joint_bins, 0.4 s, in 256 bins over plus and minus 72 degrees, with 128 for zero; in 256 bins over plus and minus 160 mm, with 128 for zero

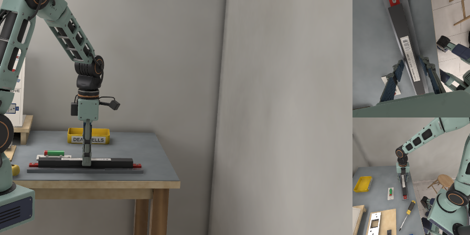R joints 12 14 17 119 -5 47 55, 427 24 45, 0 0 -100, -73 -69 0, 52. Torso joints 222. Base. Camera -875 -1145 566, 82 53 -22, 56 -83 6

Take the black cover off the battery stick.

128 128 128 128 128 128 128 11 128 128 128 128
